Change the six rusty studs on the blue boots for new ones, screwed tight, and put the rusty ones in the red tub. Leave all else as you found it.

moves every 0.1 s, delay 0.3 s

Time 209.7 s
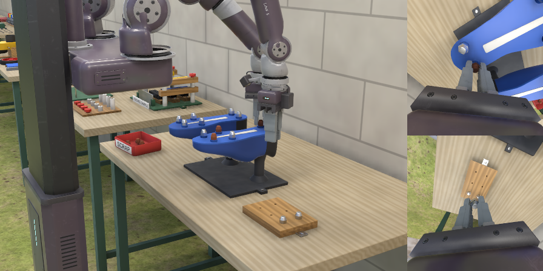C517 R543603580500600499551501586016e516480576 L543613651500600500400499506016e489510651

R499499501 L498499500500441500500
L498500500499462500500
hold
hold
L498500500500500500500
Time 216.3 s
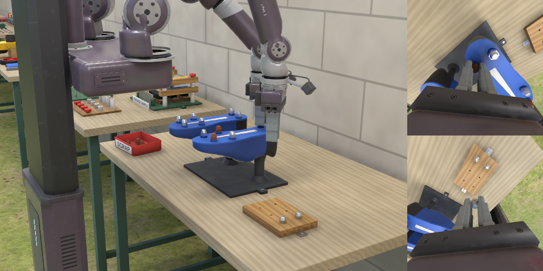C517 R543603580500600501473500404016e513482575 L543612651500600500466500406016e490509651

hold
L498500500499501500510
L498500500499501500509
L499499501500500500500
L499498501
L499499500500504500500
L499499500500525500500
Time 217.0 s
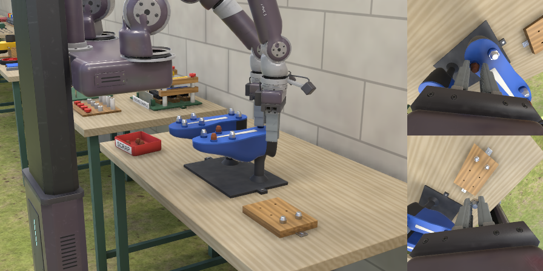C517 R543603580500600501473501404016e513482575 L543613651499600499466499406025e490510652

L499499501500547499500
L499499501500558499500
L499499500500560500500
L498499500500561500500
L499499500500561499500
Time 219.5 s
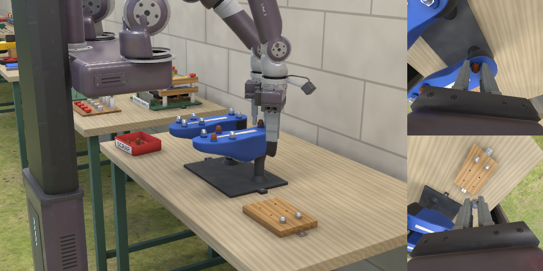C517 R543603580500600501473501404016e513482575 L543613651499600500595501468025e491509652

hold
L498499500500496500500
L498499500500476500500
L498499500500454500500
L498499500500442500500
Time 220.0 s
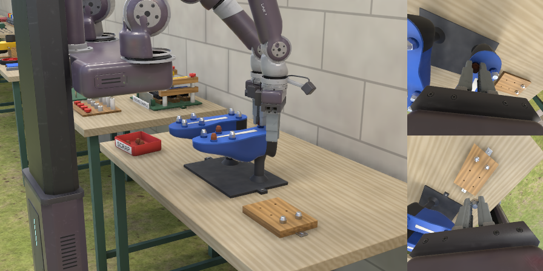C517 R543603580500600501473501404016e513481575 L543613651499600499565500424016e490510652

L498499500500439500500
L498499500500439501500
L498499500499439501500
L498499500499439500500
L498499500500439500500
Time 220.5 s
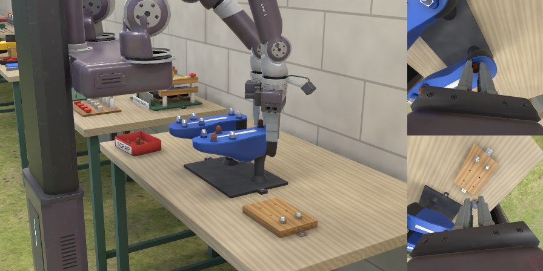C517 R543603580500600501473500404016e513481575 L543613651500600500599500490016e490509651

L498499500500439501500
L498499500499439500500
L498499500499440500500
L498499500499440500500
L498499500499439500500
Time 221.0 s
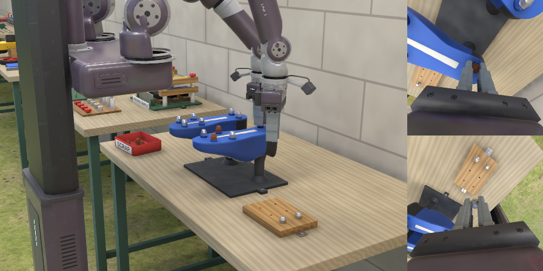C517 R543603580500600501473500404016e513481575 L543613651500600500555500584016e491509651

L498499500499439500500
L498499500499439500500
L498499500499439500500
L498499500499439500500
L498499500499440500500
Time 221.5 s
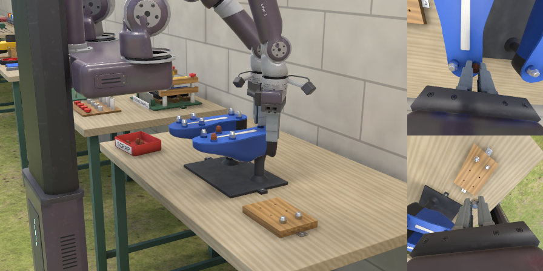C517 R543603580500600501473501404016e513481575 L543613651500600500442500582016e491508651

L498499500499439500500
L498499500499439500500
L498499500499439500500
L498499500499439500500
L498499500500439500500
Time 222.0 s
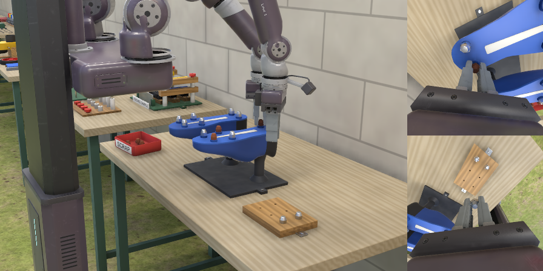C517 R543603580500600501473500404016e513481575 L543613651499600500400499497016e491508651

L498500500500443500500
L498500500500463500500
hold
hold
hold
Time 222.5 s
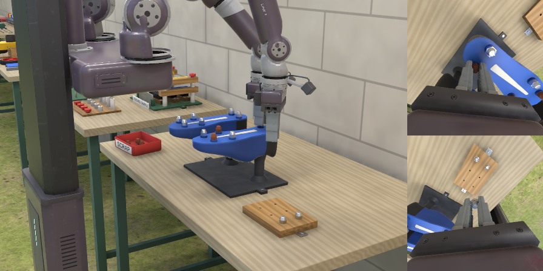C517 R543603580500600501473501404016e513481575 L543612651499600500462500408016e491508651

L498500500499500500510
L498500500499500500509
hold
hold
L499498501500513499500
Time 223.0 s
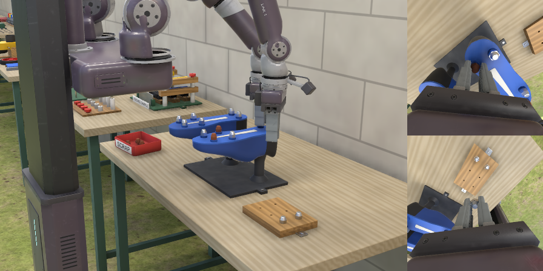C517 R543603580500600501473501404016e513482575 L543613651499600499467499406025e491508651

L499498501500536499500
L499499501501554500500
L499499500501560500500
L499499500500561499500
L499499500500561499500
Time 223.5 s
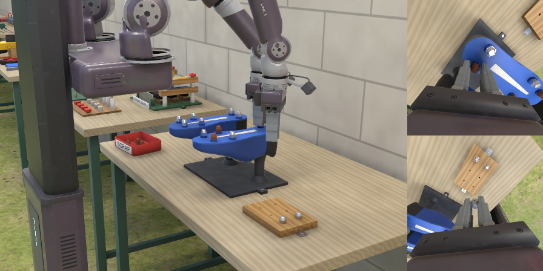C517 R543603580500600501473501404016e513481575 L543613651500600499438499422025e491508652

L499499501500561500500
L498499500500561500500
L498499500500560500500
L499499500500560500500
L499499501500560500500
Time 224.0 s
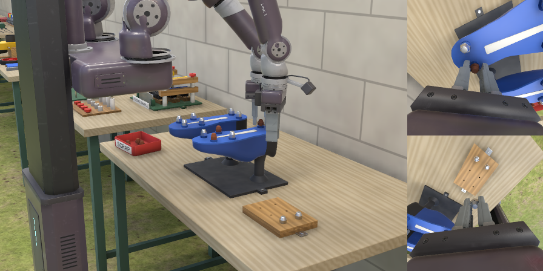C517 R543603580500600501473501404016e513481575 L543613651499600500402500520025e492508651

L499499501500561499500
L498499501500561499500
L498499500500561500500
L498499500501560500500
L499499500501560499500
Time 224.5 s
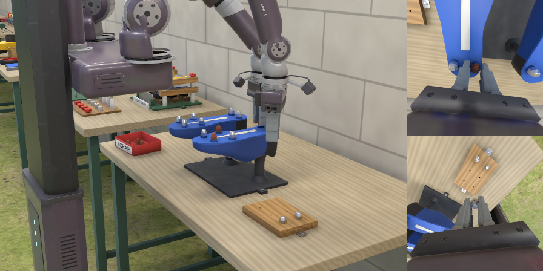C517 R543603580500600501473501404016e513481575 L543613651500600499472500596025e492508652

L499499500500561499500
L498499501500561500500
L498499501500561500500
L499499501500560500500
L499499500500561499500
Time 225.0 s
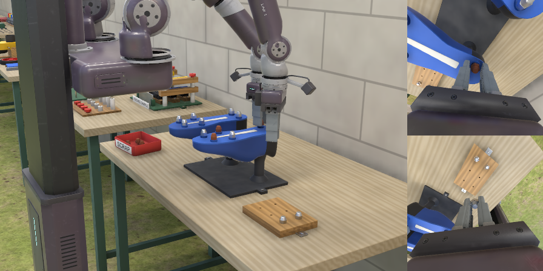C517 R543603580500600501473501404016e513481575 L543613651500600499572501569025e492507651

L499499500500561499500
L499499500501561499500
L499499500501560499500
L498499500500547499475
L498499501500525500500
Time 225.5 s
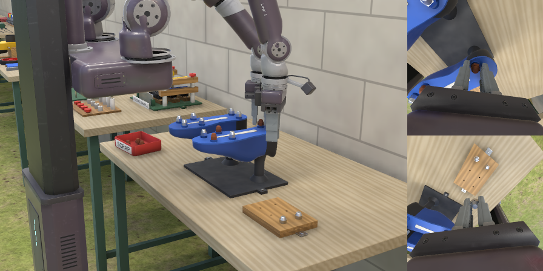C517 R543603580500600501473501404016e513481575 L543613651499600499595501468025e492507652

hold
hold
L499499501500486500500
L499499501500463500500
L499499501500446500500
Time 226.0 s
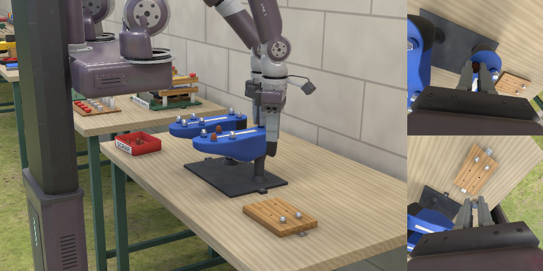C517 R543603579500600501473501404016e513481575 L543613651499600500564500423016e492507651

L498499501500440500500
L498499501500439500500
L498499501499439500500
L498499501499439500500
L498499501499439501500
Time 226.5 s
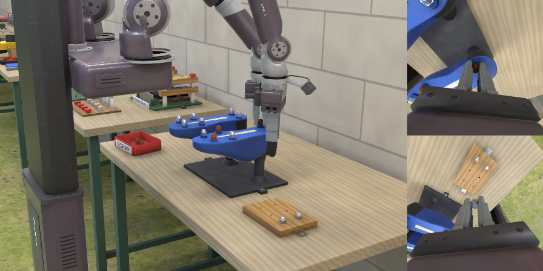C517 R543603579500600501473501404016e513482575 L543613651500600500599500489016e492507651

L498499501500438501500
L498499501500438501500
L498499501499439500500
L498499501499439500500
L498499501499440501500
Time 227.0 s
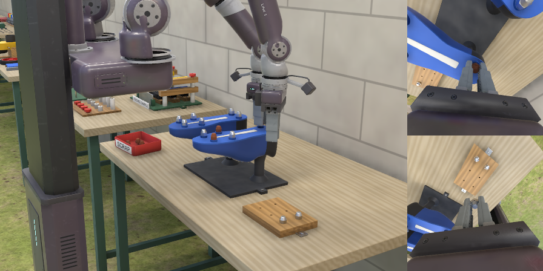C517 R543603580500600501473501404016e513481575 L543613651500600500555500584016e493507651

L498499500500440501500
L498499500500439500500
L498499500499439500500
L498499500499439500500
L498499500500439500500
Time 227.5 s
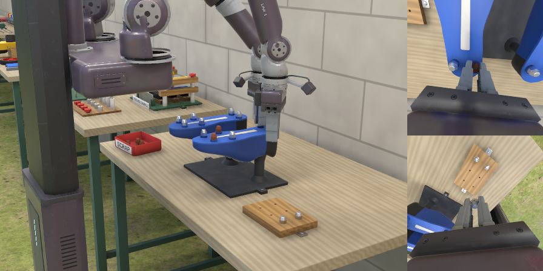C517 R543603580500600501473500404016e513481575 L543613651499600500451500587016e493507651

L498499500500439500500
L498499500499439500500
L498499500499440500500
L498499500499440500500
L498499500499439500500
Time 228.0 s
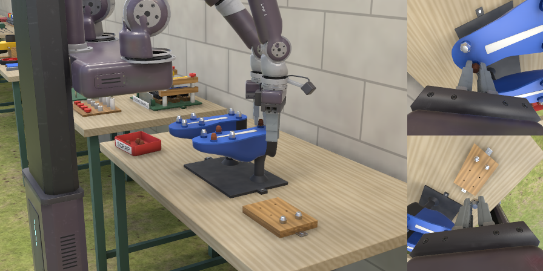C517 R543603580500600501473501404016e513481575 L543613651500600500400500497016e493506651

L498499500499439500500
L499500500500452500500
L499500500500476500500
hold
L499500500500499500500
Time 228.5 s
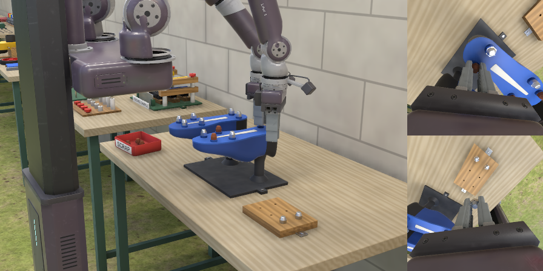C517 R543603580500600501473501404016e513481575 L543612651500600500455500411016e493506652

hold
hold
L499500500499501500510
L499500500499501500509
L499500500500500500500
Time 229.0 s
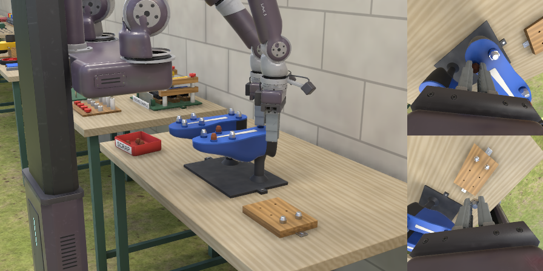C517 R543603580500600501473501404016e513482575 L543612651500600500467500406016e493506651

hold
L498498501500513500500
L498498501500535500500
L498499500500552499500
L499499500500557499500
